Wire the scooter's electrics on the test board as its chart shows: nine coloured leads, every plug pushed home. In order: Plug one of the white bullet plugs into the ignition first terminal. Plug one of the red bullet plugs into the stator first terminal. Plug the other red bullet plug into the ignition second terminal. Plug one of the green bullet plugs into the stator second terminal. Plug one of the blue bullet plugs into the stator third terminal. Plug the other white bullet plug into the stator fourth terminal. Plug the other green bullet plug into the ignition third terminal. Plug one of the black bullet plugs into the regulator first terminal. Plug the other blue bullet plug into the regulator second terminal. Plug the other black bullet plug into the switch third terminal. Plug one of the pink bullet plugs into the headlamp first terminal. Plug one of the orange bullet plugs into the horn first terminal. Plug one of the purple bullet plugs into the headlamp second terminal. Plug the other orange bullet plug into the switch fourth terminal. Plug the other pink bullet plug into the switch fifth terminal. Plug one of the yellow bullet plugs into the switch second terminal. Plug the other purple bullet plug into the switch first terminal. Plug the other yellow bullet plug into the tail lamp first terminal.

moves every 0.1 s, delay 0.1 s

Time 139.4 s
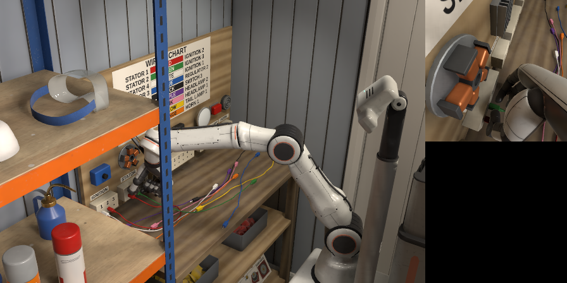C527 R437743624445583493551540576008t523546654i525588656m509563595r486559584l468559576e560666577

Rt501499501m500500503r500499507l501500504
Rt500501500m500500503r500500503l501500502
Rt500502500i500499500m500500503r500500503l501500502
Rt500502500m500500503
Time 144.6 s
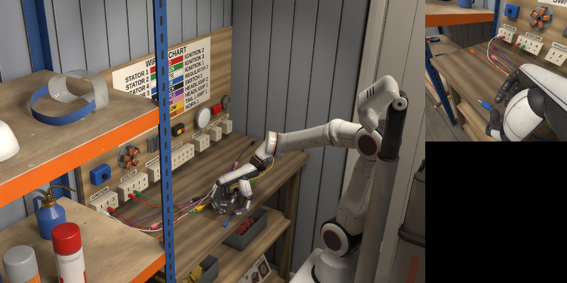C527 R520748601493591458401500516005t525547654i525586656m508561605r486557594l470556584e620651555

R495504490500500500500
R497507493
R498510495500500500500
R499509498
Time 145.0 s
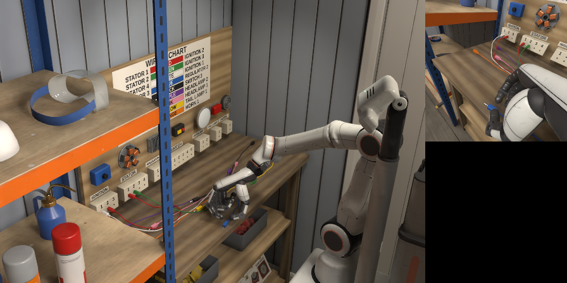C527 R518750596493591458401500516005t525547654i525586656m508561605r486557594l470556584e621651555

R500507499
R501505500
R501504501
Ri501500500
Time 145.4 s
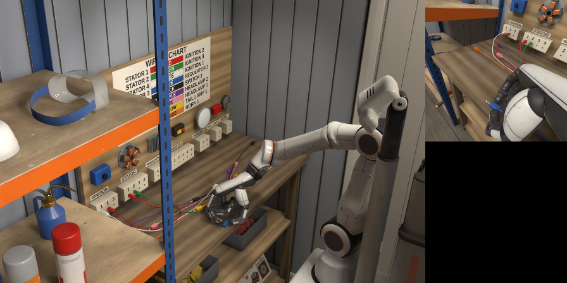C527 R517754596494591458401500516005t525547654i525586656m508561605r486557594l470556584e620651556

R500500500
hold
hold
Rt500503500i499497500
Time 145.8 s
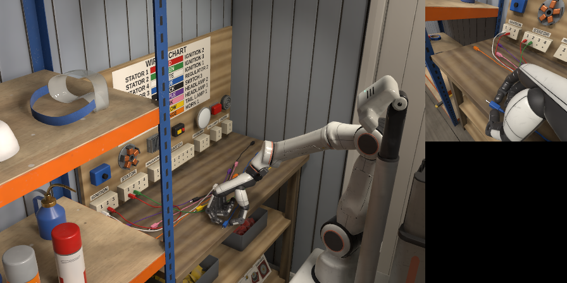C527 R517754596493591458401500516005t525547654i526586657m508561606r486557594l470556584e620651557

Rt500505500i500495500
Ri500495500
Rt500503500i500495500
Rt500499500i500499499
Rt500503498i500496497m500500497r500500498l500500498
